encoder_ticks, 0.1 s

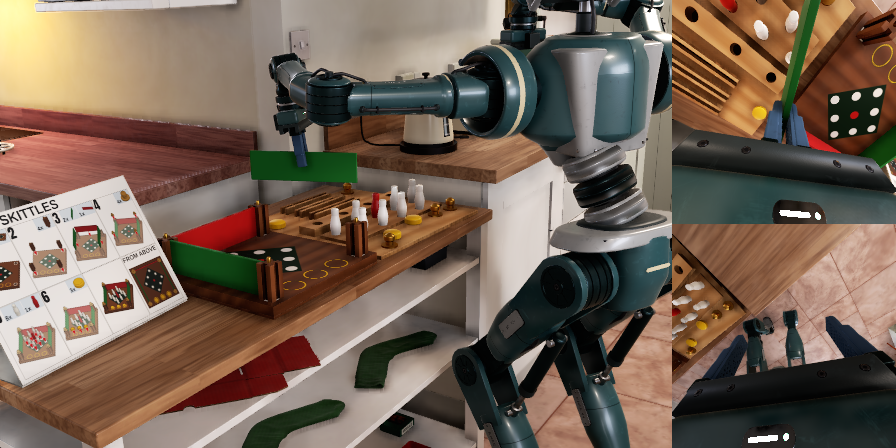R joints 120 41 -93 108 -63 99 -111, 389 -150 1048, 0 0 -100, 0 -100 0, 110. L joints 97 79 -91 91 -82 100 -118, 408 463 917, -9 -10 -99, -75 66 0, 7. Torso joints 306. Base. Camera -1144 1167 1295, 85 -43 -30, -46 -89 -4
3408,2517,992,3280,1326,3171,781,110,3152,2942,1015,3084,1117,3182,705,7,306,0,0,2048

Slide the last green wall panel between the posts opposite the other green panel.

3408,2517,992,3281,1326,3171,781,110,3148,3016,1026,3141,1106,3202,583,0,307,0,0,2048
